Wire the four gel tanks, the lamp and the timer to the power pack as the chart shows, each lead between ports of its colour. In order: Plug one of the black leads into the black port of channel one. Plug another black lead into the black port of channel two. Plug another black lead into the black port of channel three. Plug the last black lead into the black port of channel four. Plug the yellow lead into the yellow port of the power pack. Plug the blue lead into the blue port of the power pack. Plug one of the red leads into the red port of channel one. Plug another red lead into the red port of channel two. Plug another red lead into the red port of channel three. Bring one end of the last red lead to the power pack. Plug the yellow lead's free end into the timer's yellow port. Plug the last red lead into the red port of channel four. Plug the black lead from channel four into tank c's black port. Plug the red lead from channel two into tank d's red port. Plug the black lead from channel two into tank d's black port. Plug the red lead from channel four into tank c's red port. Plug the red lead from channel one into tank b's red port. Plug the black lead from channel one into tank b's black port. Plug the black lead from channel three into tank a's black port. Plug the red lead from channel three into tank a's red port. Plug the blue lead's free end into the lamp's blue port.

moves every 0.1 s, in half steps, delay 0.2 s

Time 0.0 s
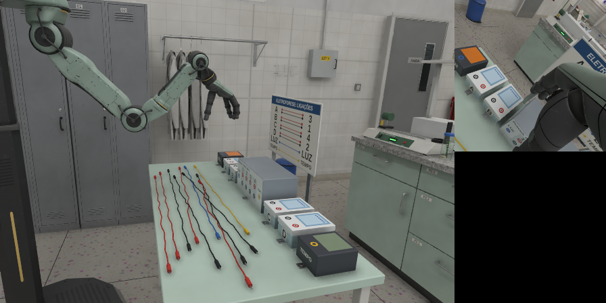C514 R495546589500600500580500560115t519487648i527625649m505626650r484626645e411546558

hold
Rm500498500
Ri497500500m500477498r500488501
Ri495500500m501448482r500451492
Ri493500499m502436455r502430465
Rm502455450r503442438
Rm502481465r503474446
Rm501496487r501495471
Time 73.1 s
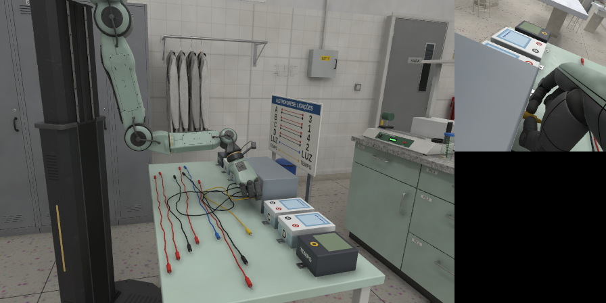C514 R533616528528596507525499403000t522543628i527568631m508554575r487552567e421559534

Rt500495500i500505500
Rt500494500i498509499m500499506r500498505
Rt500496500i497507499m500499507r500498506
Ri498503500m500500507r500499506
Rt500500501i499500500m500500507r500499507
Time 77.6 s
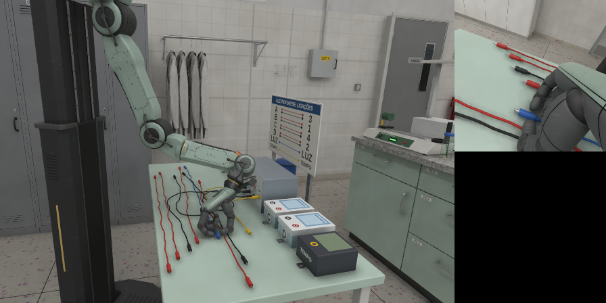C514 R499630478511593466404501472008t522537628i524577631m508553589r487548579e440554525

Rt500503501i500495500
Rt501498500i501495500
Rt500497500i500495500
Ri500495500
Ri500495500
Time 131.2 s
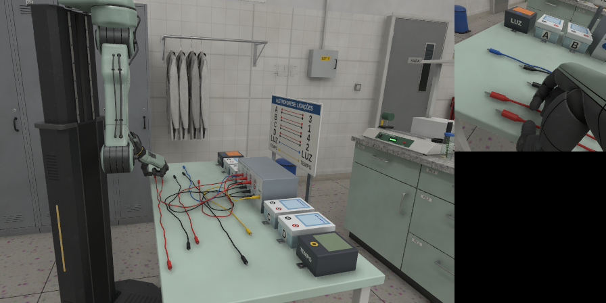C514 R416626611490593534596500528009t522536628i524577631m508552589r487548579e414571496

R496518507500498502500
R500510502
R500504500500500500500
Rt500500501
hold
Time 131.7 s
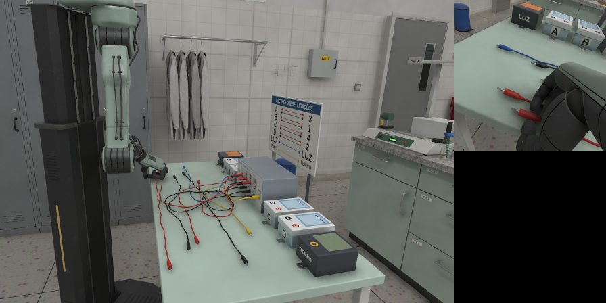C514 R415631615489593534596501528009t522536628i524577630m508552589r487548579e413572499

Rt500501501i500499500
Rt500504500i500495500
hold
Ri500495500
Ri501495500
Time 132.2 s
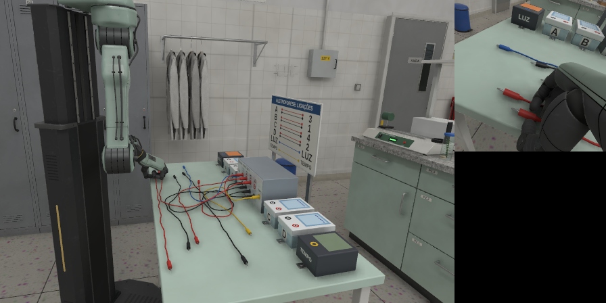C514 R415631615490593534596500528005t523539628i524574630m508552589r487548579e413572500

hold
Rt500502500i501495500
Rt499503500i500495500
Ri500495500
Rt500501500i500498499
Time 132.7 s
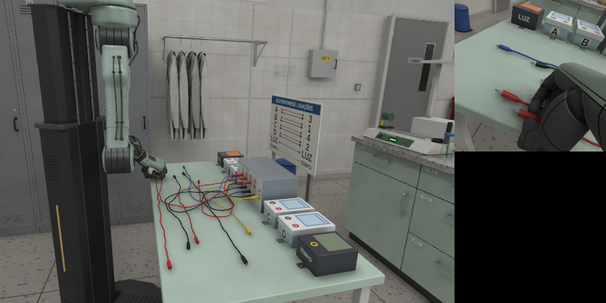C514 R415631615490593534596500528000t523541628i525568631m508552589r487548579e413572500

Rt501504499i501496498m500500497r500500497
Rm500500496r500500496
hold
Rm500500496r500500497
Rt500503499m500500496r500500497
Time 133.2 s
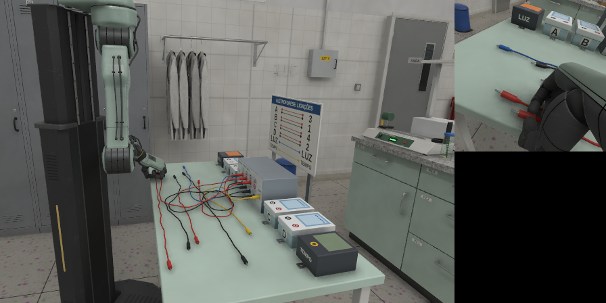C514 R415630615490593534596500528000t523542628i525567631m508552586r487548576e413572500

Rr500500497
Rm500500496r500501497
R500500500t500505498i500495497
R500486500t501510496i502490495m500501498r500501498
R502466499t502515492i503485491m500501499r500501498
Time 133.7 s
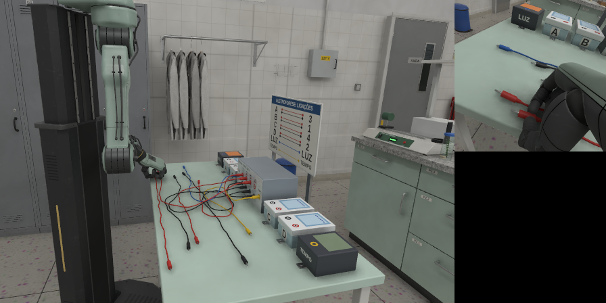C514 R415630615490593534596500528000t522542628i525567631m508553580r487549571e413572500

R510446494502504500500t502514493i503487493m500501498
R521432490502508500500t501509496i501491496m500501497r500501498
R537426484502514500500t501508496i498493496r500501498
R553424477503522503500t502509495i496493496
R562428471503526503500t502511495i500490494
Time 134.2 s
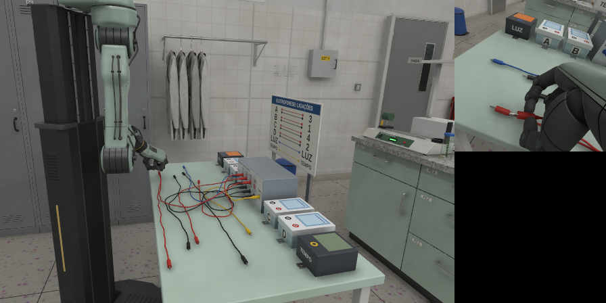C514 R420615613491593536597501522000t521543629i527566631m508554576r487551568e412571497

R570438465501528502500t502512494i502488493r500501499
R575452458500532502500t502514493i503486492
R580462455499536504500t502515492i503485490
R585474452499538504500
R586486448498540501500
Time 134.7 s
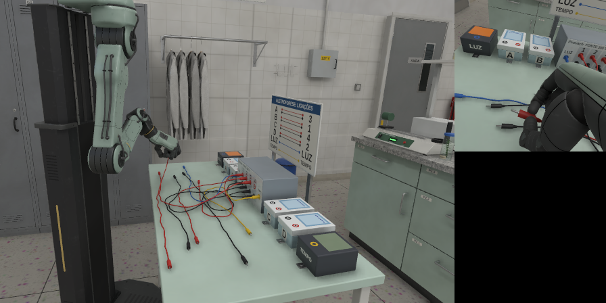C514 R439599603498592539600505494000t522543628i525566630m508554576r487552567e402571496

R585492446498542501500t501515492
R585496444497542503500
R583500443498540501500
R582502441498540501500
R582502439498540501500
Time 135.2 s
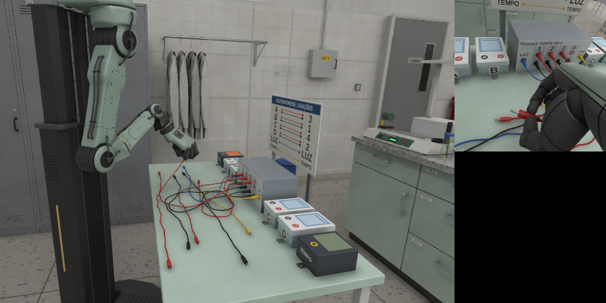C514 R463597587508592537590509458000t521543628i526566630m508554576r487552567e391572504

R580502437498540501500
R577502434498538501500
R576502431498538501500
R574502431498538500500
R574504429498536500500t500514493
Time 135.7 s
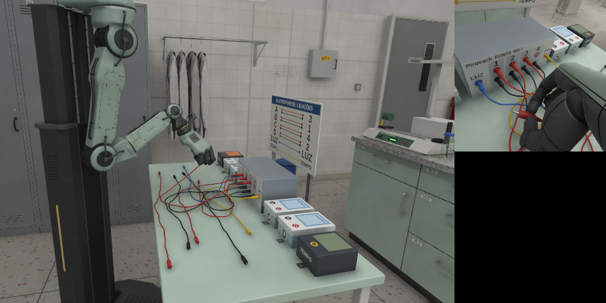C514 R483597571516593533572512432000t521543628i526566630m508554576r487552567e390575515

R573506427500536502500
R571510426500534502500
R568518428499532504500
R564528429501532504500
R558538436501528506500
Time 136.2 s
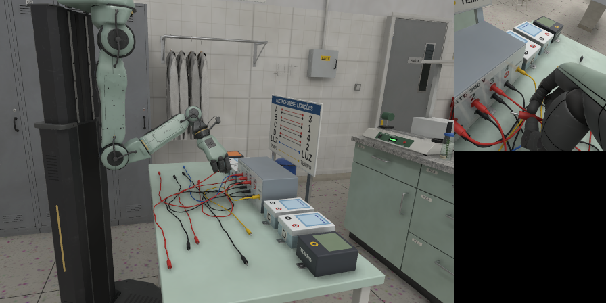C514 R505599549524593527543515411000t519543628i526566630m508554576r487552567e401577529

R553546449499524506500
R548542472499516504500
R539532491500508502500
R525518500
hold
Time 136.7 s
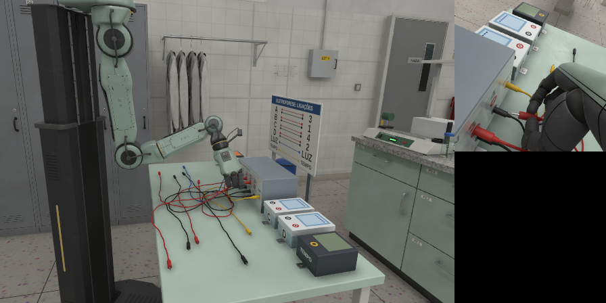C514 R519610538524594524526518405000t519543628i526566630m508554576r487552567e413577533

Rt501512494i501486492
Rt501508496i501490494m500500499
Rt502505497i499494496
Ri498495497
Ri500494496
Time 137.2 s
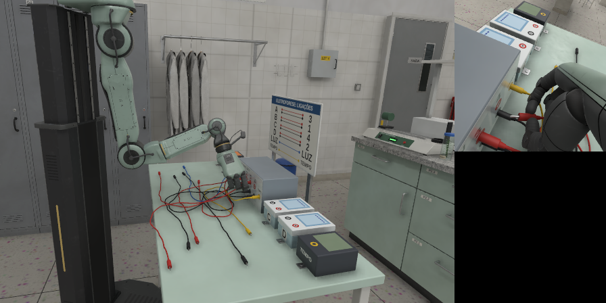C514 R520611538524594524526517405000t518542628i526565630m508554575r487552567e414577533

Ri501493496
R502500500500504502500
R506502499499510504500
R508502500499514504500
R510502502499516506500
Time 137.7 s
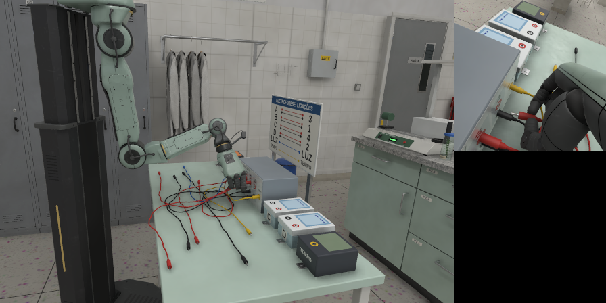C514 R520611538524595523522518404000t519542628i525566630m508554575r487552567e416576533

R510502502499516506500
R510502500499516506500
R510502500499512504500
R514500503
R514500503
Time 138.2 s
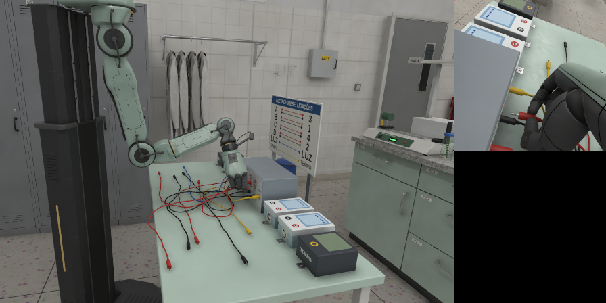C514 R523612538522596518507517402000t519542628i525565630m508554575r487552567e424575536

R510500502500500502500
R508498502
R507498504
R507500504
R509498506t502508497i502491495
